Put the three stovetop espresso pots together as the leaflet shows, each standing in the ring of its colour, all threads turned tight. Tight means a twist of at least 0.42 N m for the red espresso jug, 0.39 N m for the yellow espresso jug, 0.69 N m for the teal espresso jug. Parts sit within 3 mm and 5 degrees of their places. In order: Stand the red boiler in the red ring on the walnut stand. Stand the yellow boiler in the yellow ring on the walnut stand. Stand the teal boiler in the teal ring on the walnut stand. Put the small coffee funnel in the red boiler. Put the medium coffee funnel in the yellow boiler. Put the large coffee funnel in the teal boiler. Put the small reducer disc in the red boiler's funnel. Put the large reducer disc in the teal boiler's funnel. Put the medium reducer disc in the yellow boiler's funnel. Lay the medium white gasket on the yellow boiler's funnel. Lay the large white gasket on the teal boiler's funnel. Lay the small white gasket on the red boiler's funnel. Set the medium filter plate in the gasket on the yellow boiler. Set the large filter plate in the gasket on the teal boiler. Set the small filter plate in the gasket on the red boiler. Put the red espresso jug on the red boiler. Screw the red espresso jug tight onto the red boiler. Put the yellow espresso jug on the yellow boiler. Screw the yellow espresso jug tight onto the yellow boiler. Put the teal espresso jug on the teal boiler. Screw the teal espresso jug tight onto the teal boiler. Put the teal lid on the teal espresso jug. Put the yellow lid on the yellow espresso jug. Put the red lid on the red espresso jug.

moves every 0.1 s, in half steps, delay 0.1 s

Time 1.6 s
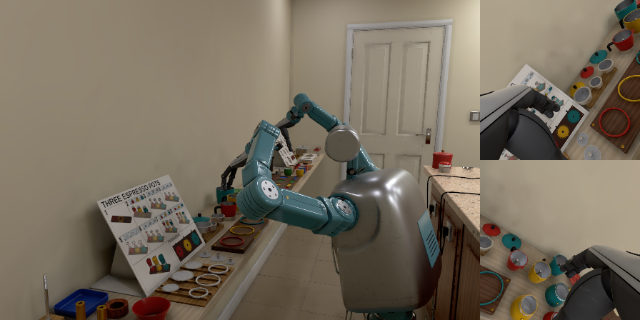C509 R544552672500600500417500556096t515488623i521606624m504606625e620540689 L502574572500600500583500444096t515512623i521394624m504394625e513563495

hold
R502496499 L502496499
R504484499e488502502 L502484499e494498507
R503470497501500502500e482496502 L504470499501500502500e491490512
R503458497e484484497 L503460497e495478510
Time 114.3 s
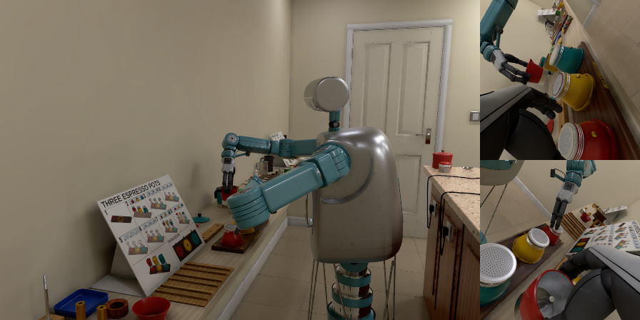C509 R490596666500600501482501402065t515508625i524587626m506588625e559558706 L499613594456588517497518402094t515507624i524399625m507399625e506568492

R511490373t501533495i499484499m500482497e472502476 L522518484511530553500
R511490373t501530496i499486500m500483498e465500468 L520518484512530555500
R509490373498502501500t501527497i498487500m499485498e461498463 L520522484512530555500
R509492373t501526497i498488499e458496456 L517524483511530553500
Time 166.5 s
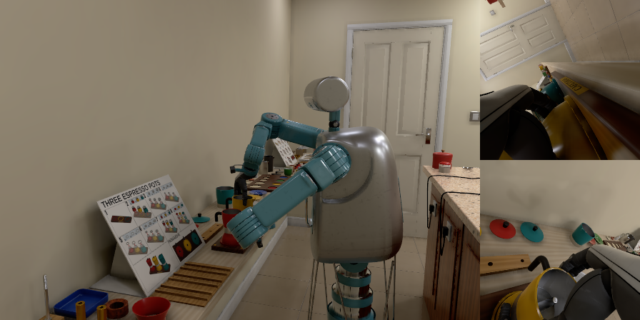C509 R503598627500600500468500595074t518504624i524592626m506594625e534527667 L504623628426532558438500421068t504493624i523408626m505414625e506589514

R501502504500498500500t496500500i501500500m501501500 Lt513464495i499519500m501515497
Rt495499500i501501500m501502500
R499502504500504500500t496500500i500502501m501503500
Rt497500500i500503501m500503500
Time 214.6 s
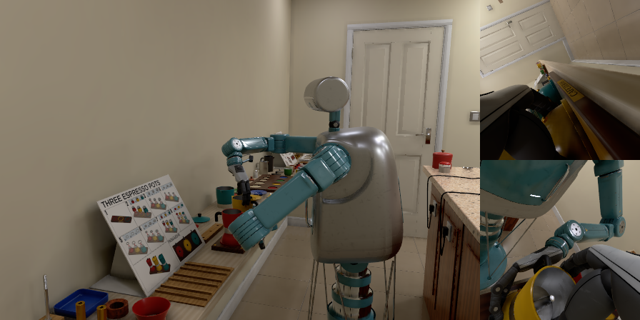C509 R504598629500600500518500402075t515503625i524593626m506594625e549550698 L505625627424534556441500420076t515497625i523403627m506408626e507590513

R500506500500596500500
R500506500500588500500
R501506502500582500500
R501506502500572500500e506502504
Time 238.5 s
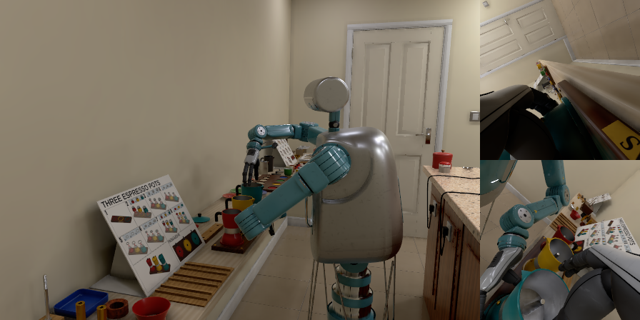C509 R515586663500600500471500404096t516488623i524604625m507606626e582539718 L516625661424534556441500419086t515504625i524402625m506404626e511596549

R500514500500426500500
R500524500502452499500
R500532500
R500530500t500509501i500495500m500495499
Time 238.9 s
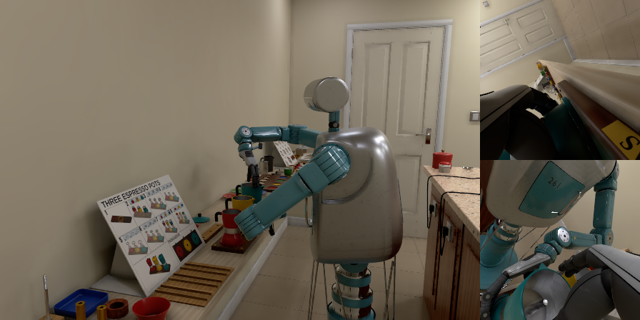C509 R515589662500600499526499403096t516488623i524604625m507606626e569541713 L516625661424534556441500419086t515504624i524402625m506404626e511596549

R501518502500500500500i500489500m500490499
R499510503t500508501i500498501m500489500
Rt499507502i500499501m500500501
Rt499509502i500499501m500500501
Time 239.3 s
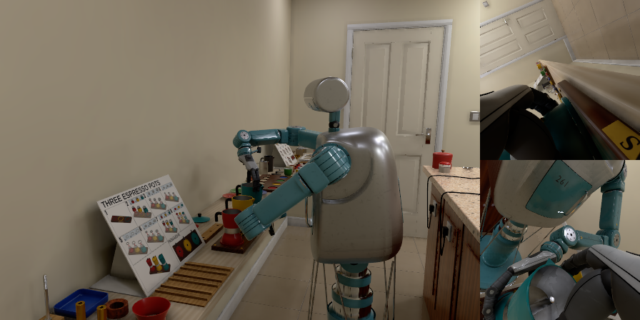C509 R515593662500600499528499404091t516494624i524601625m507599625e568543713 L516625661424534556441500419086t515504625i524402625m506404626e511596549

Rt500512502i499492502m500497501
Rt500512501m500494500
R500504500500510500500t500512501i499490502
R500504500500532500500t500513501m500494500e528490513
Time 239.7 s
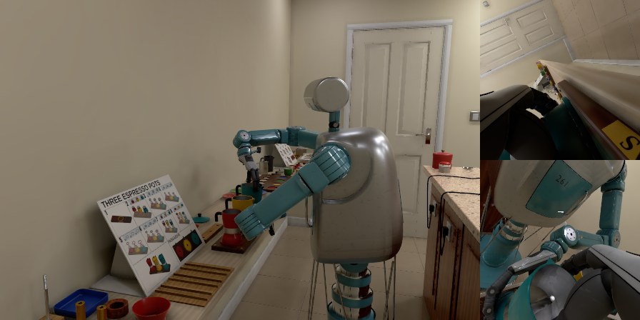C509 R515593662500600499527499404090t516496624i524602625m507600626e568543713 L516625661424534556441500419086t515504625i524402625m506404626e511596549

R501506502503560501500t500515502m500494500
R501506502503592501500t501516502i499492502m500493500
R500504500500606500500
R500504500500602500500t502518501i499490502m499491500e569482520
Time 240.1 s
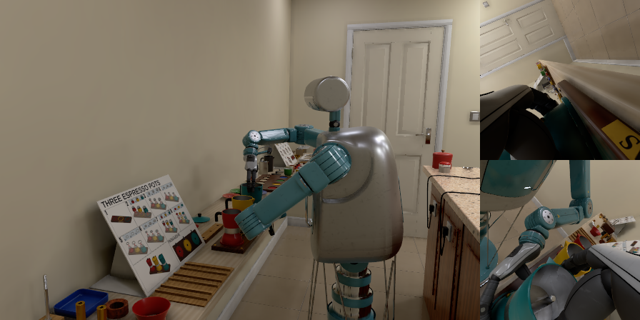C509 R515593662500600500476500403090t515497624i524602625m507600625e579541717 L516625661424534556441500419086t515504624i524403625m506404626e512596549

R498506501500594500500
R498506501500588500500t501520502i499488503m499490501
R500506500499582498500e520482503
R500506500499580498500t501522502m500490501
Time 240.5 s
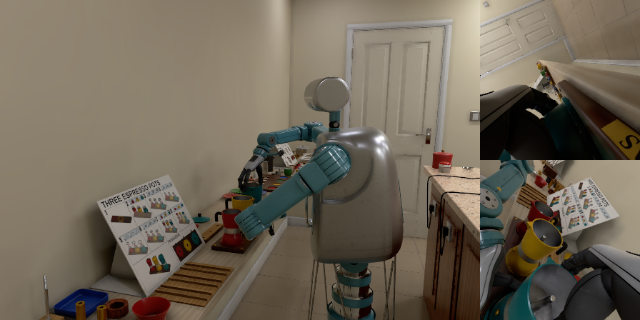C509 R515593662500600500421500439089t516496624i524602625m506599625e590538720 L516625661424534556441500419086t515505624i524403625m506404626e511596549

R498506501501584497500t501524501i498486502m500489500e484504497 Le501498502
R499508503502590499500
R497508503502596499500t502526501i498485503m499488500 Lt501458498i498525501m501520499
R497506503501606497500e410478469
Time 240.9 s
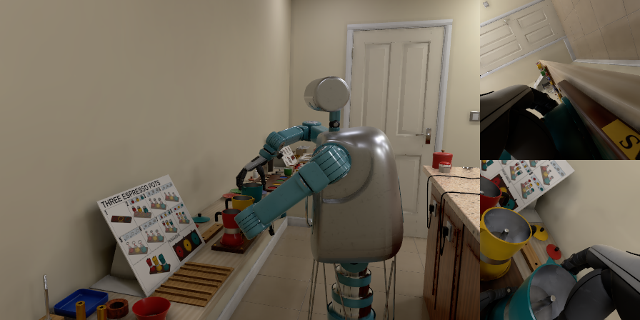C509 R515593662500600499400500497088t516497624i524600625m507599625e588537719 L516625661424534556441500419086t515504624i524403625m506404626e511596549

R497508503499616498500t501528501m499487500
R497508503499622498500t501529501i498484503e382482439
R499508503501618497500t501530500i498483503m500486500e391472429
R499508503503600497500t501531500e416458428 Le499500498
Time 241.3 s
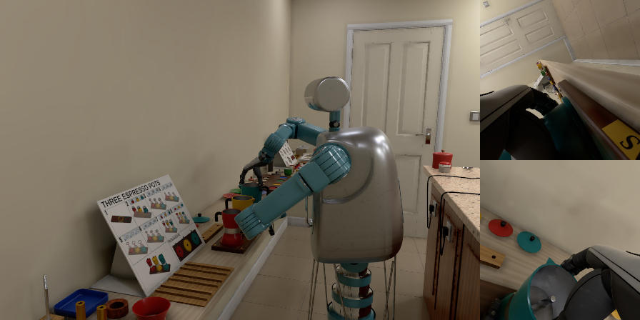C509 R514593662499600498432501573089t516497624i524601625m506599625e567533711 L516625661424533556441500419086t514504624i524403625m506404626e511596549

R501508504503576497500t501522501i499488502m500490500e446454441 Le501500502
R500506506501542497500t501506501i500497501m500497500e476472468
R500500506499512498500t500499500i500501500m500501500
R501486504499486498500i500502500m500502500
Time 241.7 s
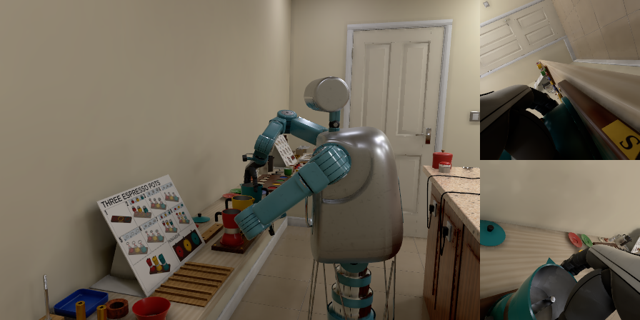C509 R514593662500600500470500595090t515495624i524602625m506599625e555525699 L516625661424534556441500419086t514504624i524403625m506404626e511596549

R503470501500462500500t500500501i500502500m500503500
R502466499500430500500t500499500i500502499m500503500e561482544 Lt504458498m500520498
R500476500498402501500t500494499i500502499m500505500e585500558
R501488502498392501500e602522569
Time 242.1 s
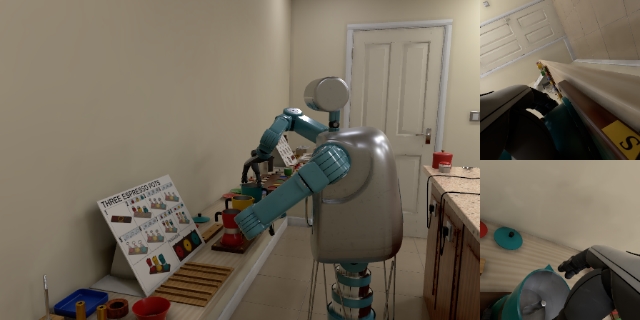C509 R515587662500600499429501570096t516492624i524602626m506603625e567523707 L516625661424534556441500419086t515505624i524403625m506404626e511596549

R501496502500390500500e604536562
R500500500500392500500
R500500500498398501500
R501500502498406501500
